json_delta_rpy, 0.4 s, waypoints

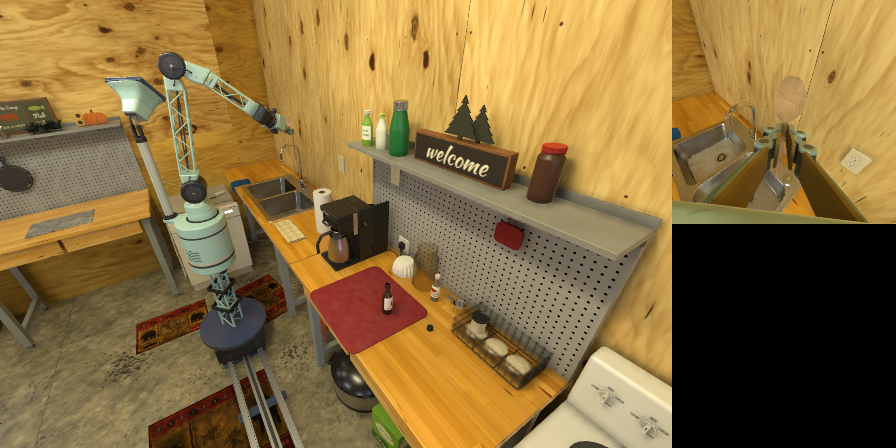R 595 -393 1538, 86 -7 -50, -7 -100 0, 9. Base. Camera -1290 -1348 2033, 81 29 -51, 30 -95 -6

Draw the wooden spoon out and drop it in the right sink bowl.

{"arm": {"position": {"x": 17.9, "y": 34.1, "z": -70.1}, "rotation": {"roll": -5.0, "pitch": 6.6, "yaw": 4.1}, "grip": 0.00}, "base": {"forward": 0.1, "left": 0.2, "turn_left": 0.0}}
